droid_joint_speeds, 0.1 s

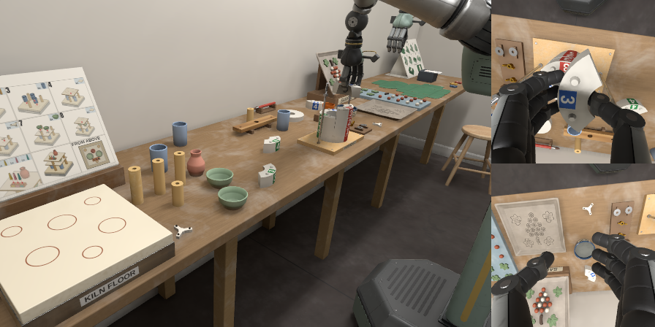R joints -28 138 27 105 -68 37 45, 501 -370 351, 0 0 -100, 0 100 0, 49, tips 0 -35 144, 23 33 146, 0 33 146, -23 33 146. L joints 113 26 -109 108 -71 18 86, 490 77 241, -1 -8 -100, -6 100 -8, 26, tips 0 21 143, 23 -20 145, 0 -23 147, -23 -19 146. Torso joints 755. Base. Camera -112 1311 536, 60 -67 -44, -73 -68 5

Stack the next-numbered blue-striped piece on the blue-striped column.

[0.00, 0.01, 0.00, 0.00, 0.00, 0.01, 0.00, 0.60, 0.000, 0.000, 0.000, 0.000, 0.000, 0.000, 0.000, 0.000, 0.000, 0.000, 0.000, 0.000, -0.14, -0.42, 0.10, -0.71, -0.05, 0.03, 0.71, 0.92, 0.000, 0.000, 0.000, 0.000, 0.000, 0.000, 0.000, 0.000, 0.000, 0.000, 0.000, 0.000, -0.003, 0.000, 0.000, 0.00]
